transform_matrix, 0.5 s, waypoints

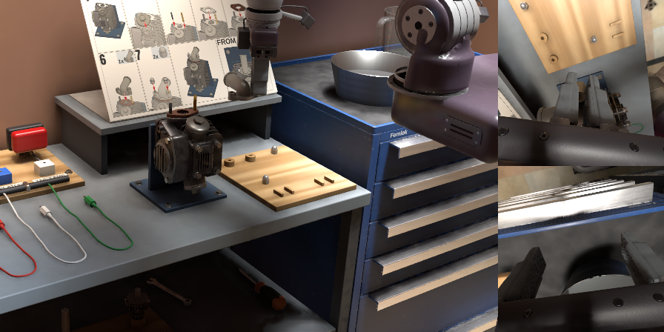R 314 -155 222, 0 0 -100, 0 100 0, 94. L 417 258 206, 0 0 -100, -86 51 0, 13. Base. Camera -792 1210 703, 72 -56 -40, -59 -80 6
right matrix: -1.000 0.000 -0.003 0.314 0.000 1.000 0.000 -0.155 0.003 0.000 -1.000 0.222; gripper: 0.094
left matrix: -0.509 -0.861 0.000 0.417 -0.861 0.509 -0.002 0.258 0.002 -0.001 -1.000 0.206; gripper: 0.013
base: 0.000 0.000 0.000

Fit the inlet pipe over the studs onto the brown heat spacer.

right matrix: -1.000 0.000 -0.001 0.314 0.000 1.000 0.000 -0.155 0.001 0.000 -1.000 0.222
left matrix: -0.501 -0.865 -0.005 0.430 -0.865 0.501 0.004 0.368 -0.001 0.007 -1.000 0.254; gripper: 0.000
